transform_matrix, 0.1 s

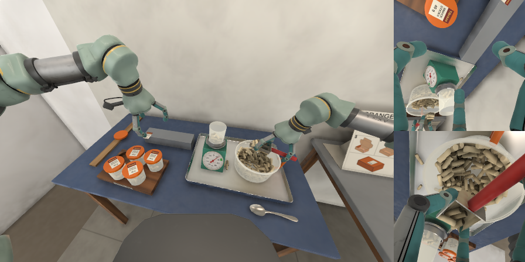R 513 -322 942, 25 19 -95, -92 35 -18, 89, tips 0 -11 147, 68 41 144, -54 42 145. L 516 177 1070, 26 -5 -96, 67 73 15, 96, tips 0 56 147, 49 -28 147, -48 -28 147. Base. Head 0 40. Camera 110 -2 1369, 76 0 -65, 0 -100 0
right matrix: -0.296 -0.921 0.254 0.513 -0.917 0.348 0.194 -0.322 -0.267 -0.176 -0.947 0.942; gripper: 0.089; thumb: 0.000 -0.011 0.147; index: 0.068 0.041 0.144; middle: -0.054 0.042 0.145
left matrix: -0.694 0.671 0.260 0.516 0.685 0.727 -0.047 0.177 -0.220 0.145 -0.965 1.070; gripper: 0.096; thumb: 0.000 0.056 0.147; index: 0.049 -0.028 0.147; middle: -0.048 -0.028 0.147
base: 0.000 0.000 0.000
head: 0.000 0.699

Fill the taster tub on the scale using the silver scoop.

right matrix: 0.029 -0.981 0.192 0.529 -0.935 0.041 0.353 -0.323 -0.354 -0.190 -0.916 0.958; gripper: 0.074; thumb: 0.000 0.012 0.133; index: 0.066 0.031 0.146; middle: -0.048 0.021 0.147
left matrix: -0.694 0.671 0.260 0.517 0.686 0.727 -0.047 0.177 -0.220 0.146 -0.964 1.069; gripper: 0.097; index: 0.048 -0.028 0.147; middle: -0.048 -0.027 0.147
head: 0.001 0.699
